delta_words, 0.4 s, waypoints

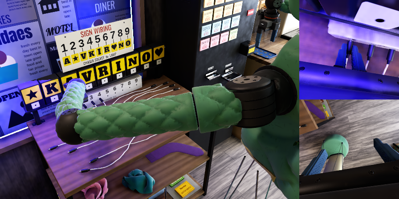R 595 562 1322, 0 100 0, 85 0 53, 110. L -427 884 1191, -24 91 33, 81 0 59, 13. Base. Camera 928, -1 57 82, 100 2 0

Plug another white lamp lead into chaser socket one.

R left 1 away 1 L left 5 away 7 tipaway 0 close 13 B501500500
